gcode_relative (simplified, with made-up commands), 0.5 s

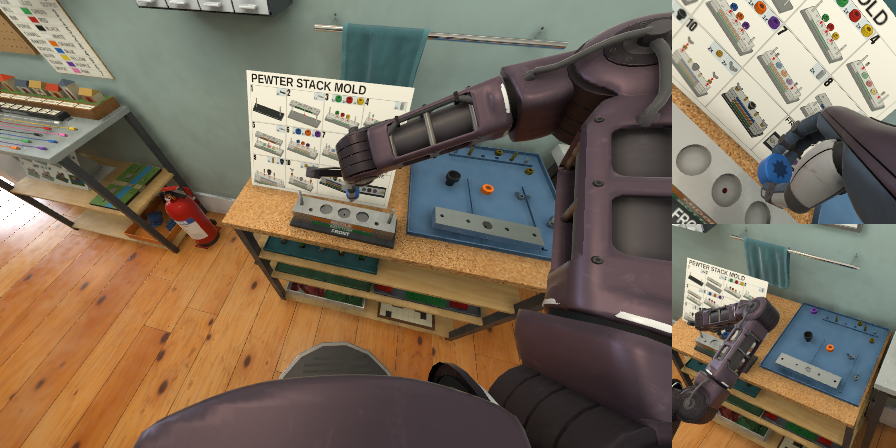R 488 -55 118, 0 -1 -100, 98 -19 0, 25, tips 12 20 104, 20 58 105, 5 58 105, -8 36 47, -18 35 43. Base. Camera 123 -4 509, 57 -2 -82, -3 -100 0

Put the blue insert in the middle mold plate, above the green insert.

G91 G1 X3.1 Y55.8 Z-38.5 A0.4 B0.0 C3.8 S10.1
